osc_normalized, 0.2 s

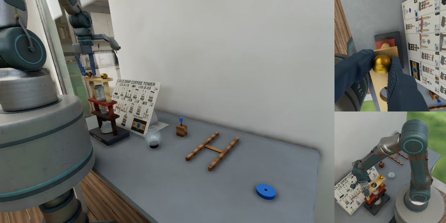R 366 123 337, 1 2 -100, 79 -61 -1, 28. Base. Camera -196 -686 423, 79 51 -34, 52 -85 -7

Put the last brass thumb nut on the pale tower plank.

[-0.009, -0.011, 0.000, 0.001, 0.010, -0.296, 0.60, 0.000, 0.000, 0.000]
